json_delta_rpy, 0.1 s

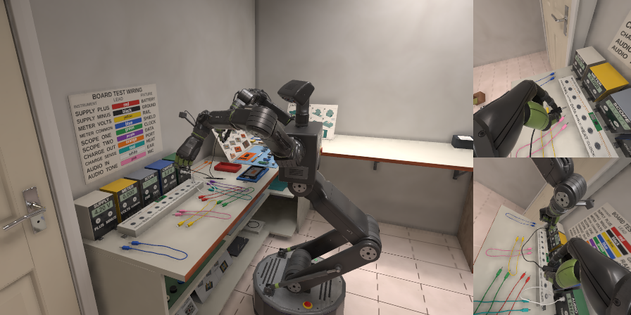R 350 186 311, 18 10 -98, 48 86 17, 2, tips 15 34 124, 16 56 126, 6 45 64, -10 43 57, -21 41 52. L 456 406 244, 46 -19 -87, -4 -98 19, 1, tips 18 -35 124, 18 -56 125, 7 -45 62, -10 -43 56, -22 -42 51. Base. Camera -179 1413 665, 34 -89 -32, -94 -35 -2

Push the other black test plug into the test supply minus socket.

{"right": {"position": {"x": 0.7, "y": 0.5, "z": -0.3}, "grip": 0.00}, "left": {"position": {"x": 0.6, "y": 0.4, "z": -0.4}, "grip": 0.00}, "base": {"forward": 0.9, "left": 26.5, "turn_left": -0.8}}
